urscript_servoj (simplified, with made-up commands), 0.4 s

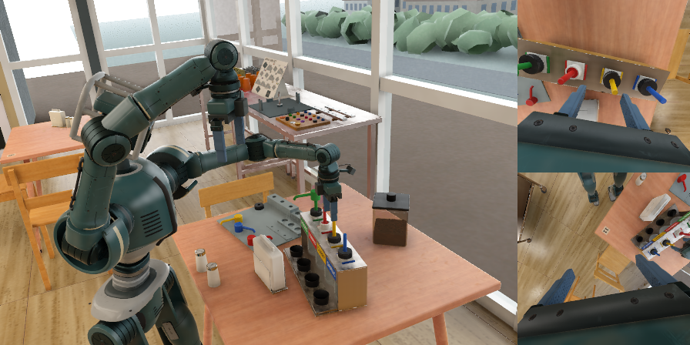R joints 155 7 -125 53 -27 115 -141, 406 -94 1466, 0 0 -100, 0 100 0, 110. L joints 92 47 -86 73 89 -95 -126, 557 329 1085, 1 1 -100, 47 -88 0, 62. Torso joints 483. Base. Camera 788 -996 1804, -31 87 -38, 95 30 -8
right: servoj([2.6971, 0.1283, -2.1847, 0.9210, -0.4783, 2.0033, -2.4651])
right: rq_move(0)
left: servoj([1.5990, 0.8174, -1.5013, 1.2731, 1.5486, -1.6534, -2.2002])
left: rq_move(110)
set_torso([0.483])
set_base([0.000, 0.000, 0.0000])

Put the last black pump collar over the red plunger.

left: servoj([1.6867, 1.0694, -1.4740, 1.4808, 1.5700, -1.7587, -2.0069])
set_base([0.000, 0.000, 0.0001])
